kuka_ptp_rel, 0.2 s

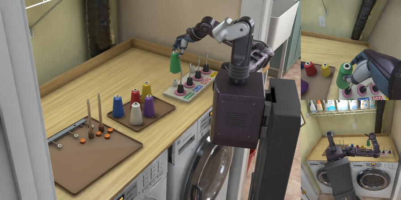R joints 105 119 -83 113 81 -68 51, 315 -521 247, 33 27 -90, 66 -75 2, 18, tips 12 17 105, 12 59 105, 6 37 53, -8 35 48, -18 34 44. Torso joints 829. Base. Camera 107 1213 1054, 16 -84 -52, -98 -19 0

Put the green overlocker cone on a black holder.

PTP_REL {A1 -3.15, A2 1.80, A3 1.62, A4 -2.05, A5 0.64, A6 1.94, A7 -0.46}
GRIP(2.8)
SET_torso({t1 1.2})
